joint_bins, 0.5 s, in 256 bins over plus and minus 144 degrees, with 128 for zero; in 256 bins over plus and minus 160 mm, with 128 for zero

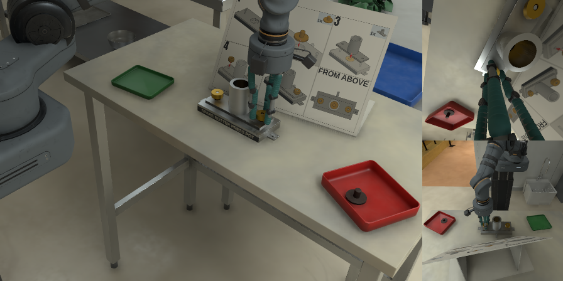R joints -24 51 61 68 -16 60 155, 620 -154 50, 0 0 -100, 32 95 0, 29. Torso joints 866. Base. Camera -226 -688 722, 61 50 -61, 66 -75 4

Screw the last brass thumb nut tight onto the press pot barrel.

129 127 128 129 128 127 122 89 128 128 128 128
